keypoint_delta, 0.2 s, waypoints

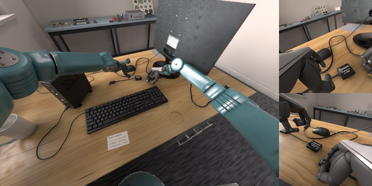R 68 438 492, -49 85 -21, -40 0 92, 6, tips 19 31 107, 18 62 108, 6 44 66. L -68 393 506, 46 88 10, 21 0 -98, 13, tips 17 -27 107, 17 -66 108, 7 -43 74. Base. Camera 441, 0 75 66, 100 0 0

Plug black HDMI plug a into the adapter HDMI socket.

R487490514496502516504502506t500515491i503484490m500500498 L515521505498500505500500496t500498500i500504500m500500500 B500500500
